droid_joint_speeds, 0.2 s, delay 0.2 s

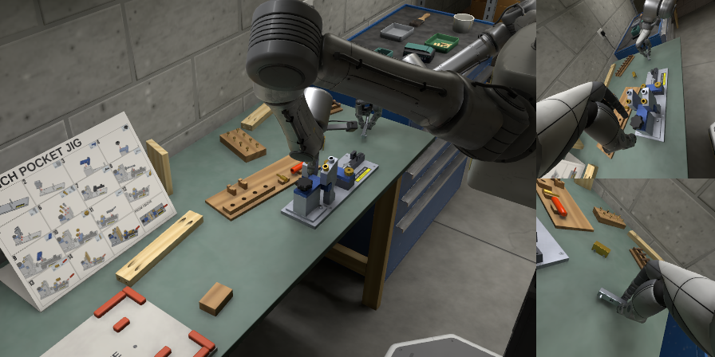R joints 29 78 -67 118 23 -36 62, 549 -362 885, 1 0 -100, 96 28 1, 0, tips 17 40 134, 17 60 136, 7 48 74, -11 43 66. L joints 115 67 -146 135 -6 -15 104, 470 144 1058, 0 0 -100, -58 82 0, 20, tips 14 -26 134, 17 -76 135, 7 -47 80, -11 -43 71. Torso joints 813. Base. Camera -51 1103 1806, 45 -67 -59, -83 -55 0

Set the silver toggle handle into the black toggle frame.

[0.00, 0.00, 0.00, 0.00, 0.00, 0.00, 0.00, 1.00, 0.000, 0.000, 0.000, 0.000, 0.000, 0.000, 0.000, 0.000, -0.009, 0.000, 0.002, -0.010, 0.00, 0.00, 0.00, 0.00, 0.00, 0.00, 0.00, 0.81, 0.000, 0.000, 0.000, 0.000, 0.000, 0.000, 0.000, 0.000, 0.000, 0.000, 0.000, 0.000, 0.000, 0.000, 0.000, 0.00]
